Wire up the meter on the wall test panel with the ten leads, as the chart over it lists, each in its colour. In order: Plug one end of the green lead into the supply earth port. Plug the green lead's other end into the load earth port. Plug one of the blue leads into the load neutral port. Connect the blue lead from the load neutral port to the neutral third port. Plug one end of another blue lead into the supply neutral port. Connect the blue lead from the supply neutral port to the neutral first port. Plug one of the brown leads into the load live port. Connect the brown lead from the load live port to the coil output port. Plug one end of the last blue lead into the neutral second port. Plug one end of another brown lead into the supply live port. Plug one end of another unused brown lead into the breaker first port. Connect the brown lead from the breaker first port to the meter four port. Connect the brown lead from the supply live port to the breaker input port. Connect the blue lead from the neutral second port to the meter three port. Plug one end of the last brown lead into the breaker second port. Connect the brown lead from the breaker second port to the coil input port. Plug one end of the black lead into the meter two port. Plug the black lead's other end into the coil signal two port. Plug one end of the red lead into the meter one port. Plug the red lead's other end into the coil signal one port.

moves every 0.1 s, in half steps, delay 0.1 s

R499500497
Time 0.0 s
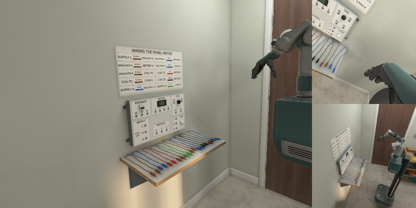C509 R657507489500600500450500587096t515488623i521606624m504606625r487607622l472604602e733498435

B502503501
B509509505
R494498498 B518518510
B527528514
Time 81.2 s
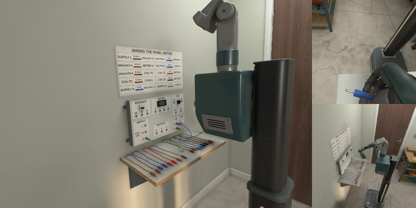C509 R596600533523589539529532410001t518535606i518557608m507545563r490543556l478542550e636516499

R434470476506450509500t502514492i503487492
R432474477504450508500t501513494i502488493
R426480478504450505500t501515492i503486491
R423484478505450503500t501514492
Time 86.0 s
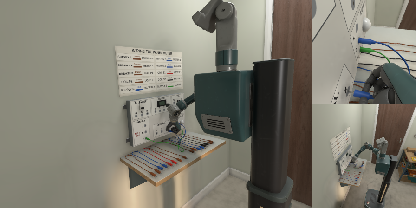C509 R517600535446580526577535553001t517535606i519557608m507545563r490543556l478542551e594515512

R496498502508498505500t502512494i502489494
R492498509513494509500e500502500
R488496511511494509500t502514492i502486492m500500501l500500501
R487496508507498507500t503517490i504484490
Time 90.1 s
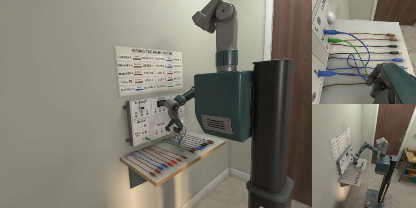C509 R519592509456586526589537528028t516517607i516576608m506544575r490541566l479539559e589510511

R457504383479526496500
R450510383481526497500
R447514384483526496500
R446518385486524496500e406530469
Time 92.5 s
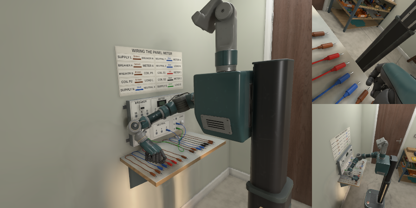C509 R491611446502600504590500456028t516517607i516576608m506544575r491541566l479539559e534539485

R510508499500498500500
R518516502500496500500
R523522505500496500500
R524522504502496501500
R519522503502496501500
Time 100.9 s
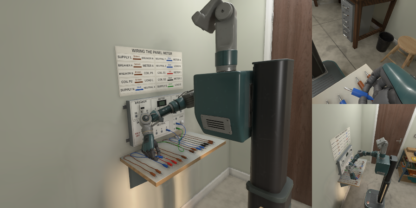C509 R496606450543590509475521405000t518535606i519556608m506545563r490542556l478541551e550534499

R509468511511446505500
R509468515509446504500
R506470520507446504500
R505474525505446503500
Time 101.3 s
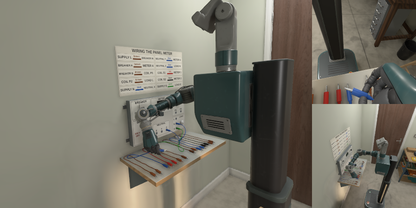C509 R497598454530590532513529405000t518535606i519556608m506545563r490543556l478541551e545527497

R506476528503444502500
R504476531502444501500
R501480534501446498500
R500482536501446496500
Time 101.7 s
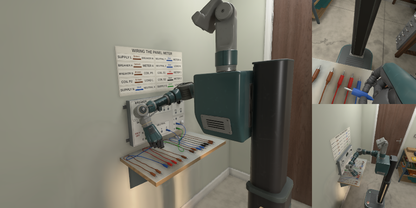C509 R497593461513589543550531419000t518535606i519556608m506545563r490543556l478541551e543522496

R499486538501446496500
R498488539502446494500
R496490543504446493500
R491494542504446493500
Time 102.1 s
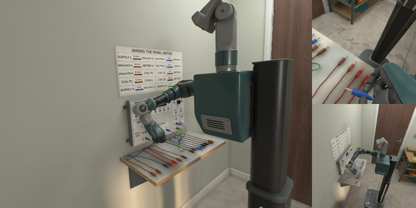C509 R496590470498589545579529446000t518535606i519556608m506545563r490543556l478541551e543518496

R490496544505444492500
R488498544505446492500
R486500543507446493500
R485502545510446492500
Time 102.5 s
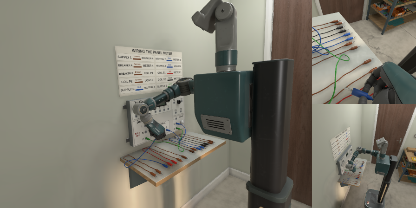C509 R494589480486588544596524483000t518535606i519556608m506545563r490543556l478541551e542514495

R484504542510446492500e498478496
R482506541510448492500
R482506538512450493500
R481508536512452496500
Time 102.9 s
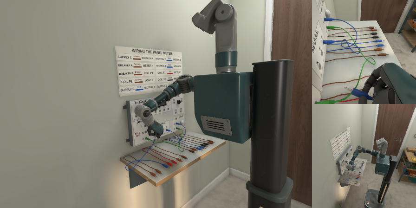C509 R490589490474587542596517524000t518535606i519556608m506545563r490543556l478541551e542510495

R483508530511458498500
R486508524511464498500
R488506518508470498500e509506508
R491504513506478499500e516516513
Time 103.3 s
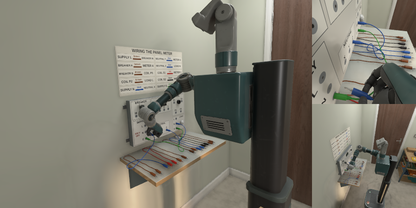C509 R485591497463585539583511554000t518535606i519556608m506545563r490543556l478541551e543508495

R496504507504488501500e512518510
Re501512503
hold
hold
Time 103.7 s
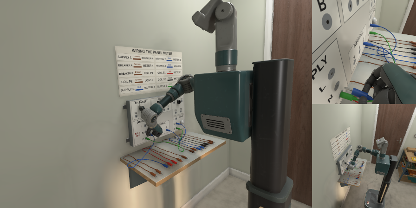C509 R484592500460584537577509563000t518535606i519556608m506545563r490543556l478541551e545510497

hold
hold
hold
R496498502
R493498507500498500500
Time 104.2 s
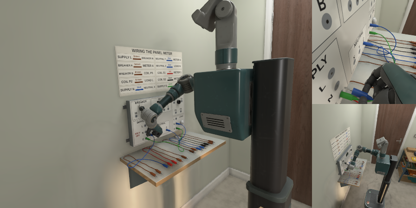C509 R484592499460584537577509563000t518535606i519556608m506545563r490543556l478541551e545511497

R493498507500496500500
R493498507
R491500506
R491500506
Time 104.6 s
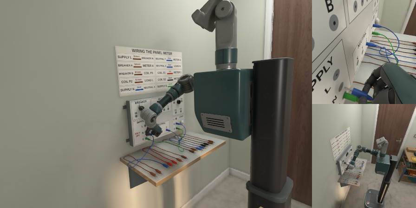C509 R482592501459584536576509565000t518535606i519556608m506545563r490543556l478541551e545510497

R494496506
R496492502502498501500
R496490502503498502500
R495490504507498504500
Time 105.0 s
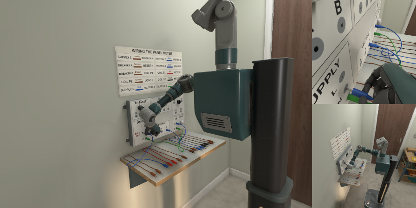C509 R481592503459584536575509565000t518535606i519556608m506545563r490543556l478541551e545510497

R493492507511496509500e508508505
R489496509514494512500e509524508
R485496512511496509500e505520503
R486498507e500508500
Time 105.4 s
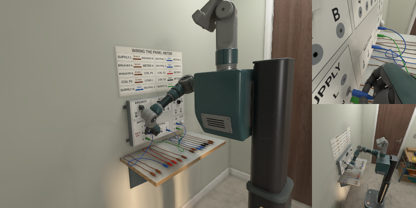C509 R480590505453579540573509568000t518535606i518557609m506545563r490543556l478541551e547512498

R485496509503498502500
R481496511
R481498511
R481498511
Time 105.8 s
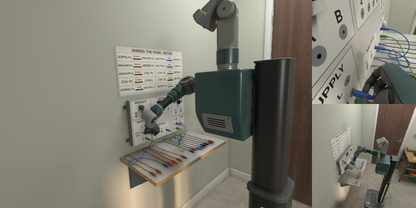C509 R478590506452577542572508568000t516536606i518557609m506545563r490543556l478541551e546513498

R482496512
R480498516
R478498519
R477498521
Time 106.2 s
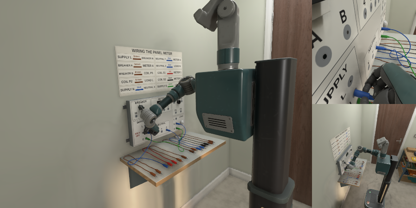C509 R478590507452577542573508568000t515536605i518558609m506545563r490543556l478541551e546514498

R478498519
R482498517
R493500507
R506500499
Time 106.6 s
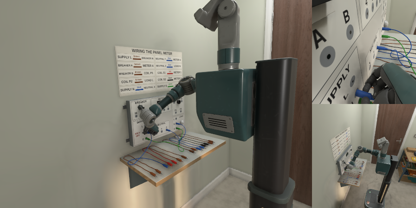C509 R477590507452577542573508568000t514537604i518558609m506545563r490543556l478541551e546514498

R507500497
hold
hold
Rt504517490i504481487
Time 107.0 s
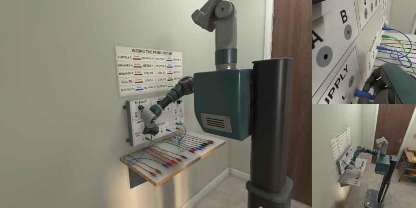C509 R477590507451577542572509569000t515536605i518558609m506545563r490543556l478541551e546513498

R500500500t501506497i501493496
R501500498t500499500i500501500
R502500497
R506492494i500501500
R511484491498502499500t500499500i500501500
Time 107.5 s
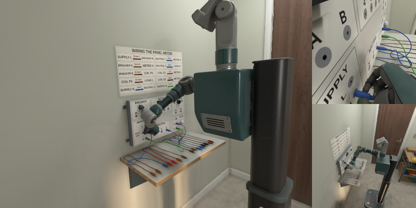C509 R478590507451577542572509569002t515535605i518559609m506545563r490543556l478541551e547513498

R517478482495506497500t500496500i500505499m500500501
R519480474492512497500t500488500i499511499m500499505r500499502l500499501
R523484465485520497500t500485501i498514499m500498507r500498506l501498505
R526488457478526497500t499489500i498512499m500498507r500498504l501499504
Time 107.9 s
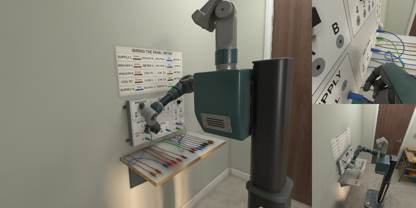C509 R481586504454579541575510565010t515529606i518565609m506544564r490543556l478541551e548511499

R530494448473532497500t501494500m500500506r500498506l501499506
R531500442471538497500m500501504r500499505
R527504437468540501500m500501503l500499504
R526506436471540505500r500500502l500500502
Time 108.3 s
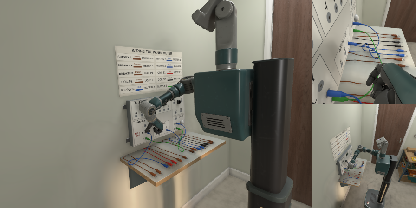C509 R488585493465587535589519542027t516518606i516576608m506543573r490540563l479539558e549513500

R523512436473542508500r500500501
R517516437475544510500r500500501e503502502
R515520438477546509500
R510524437480546508500
